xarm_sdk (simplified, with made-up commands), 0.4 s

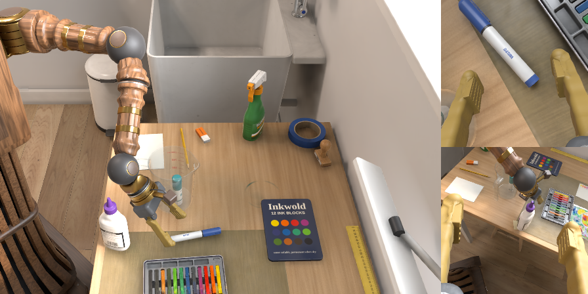R 376 -29 399, 37 79 -49, 87 -48 -11, 100. L 616 234 42, 48 25 -84, 47 -89 0, 74. Camera 1199 -274 1062, -47 54 -69, 74 68 3
right.set_servo_cartesian([376.5, -29.0, 398.7, -167.4, -59.8, 50.4])
right.set_gripper_position(850)
left.set_servo_cartesian([616.2, 234.4, 42.1, 179.9, -33.1, 27.8])
left.set_gripper_position(627)

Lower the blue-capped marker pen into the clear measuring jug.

right.set_servo_cartesian([376.7, -29.1, 398.8, -167.5, -59.8, 50.4])
left.set_servo_cartesian([614.4, 235.8, 21.8, 179.8, -38.0, 24.8])
